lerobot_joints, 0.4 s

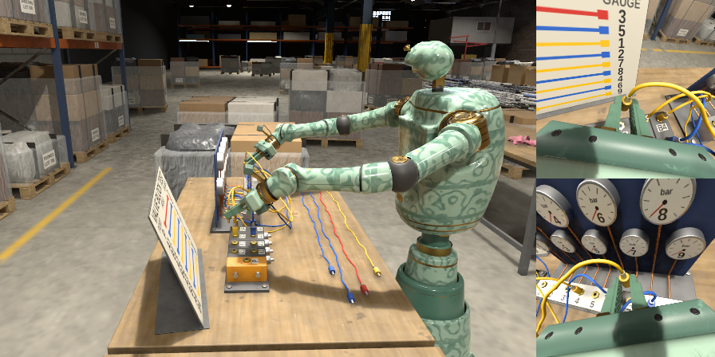R joints 70 47 -67 74 77 -40 16, 705 -299 159, 76 28 -58, 36 -93 2, 15. L joints 78 38 -76 59 86 -34 9, 750 286 161, 78 -28 -57, -33 -94 1, 15. Torso joints 359. Base. Camera 688 1447 610, -4 -96 -28, -100 4 1
{"right_j1.pos": 70.1, "right_j2.pos": 46.7, "right_j3.pos": -67.4, "right_j4.pos": 74.2, "right_j5.pos": 77.0, "right_j6.pos": -39.7, "right_j7.pos": 16.1, "right_grip.pos": 14, "left_j1.pos": 77.8, "left_j2.pos": 38.0, "left_j3.pos": -76.2, "left_j4.pos": 58.5, "left_j5.pos": 85.6, "left_j6.pos": -33.9, "left_j7.pos": 8.7, "left_grip.pos": 14, "t1.pos": 359.2, "forward.pos": 0.0, "left.pos": 0.0, "turn_left.pos": 0.0}

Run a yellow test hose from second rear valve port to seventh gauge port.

{"right_j1.pos": 65.0, "right_j2.pos": 47.8, "right_j3.pos": -67.3, "right_j4.pos": 76.2, "right_j5.pos": 70.6, "right_j6.pos": -34.2, "right_j7.pos": 19.1, "right_grip.pos": 0, "left_j1.pos": 74.1, "left_j2.pos": 39.7, "left_j3.pos": -78.9, "left_j4.pos": 61.6, "left_j5.pos": 79.5, "left_j6.pos": -27.1, "left_j7.pos": 13.2, "left_grip.pos": 0, "t1.pos": 359.2, "forward.pos": 0.0, "left.pos": 0.0, "turn_left.pos": 0.0}
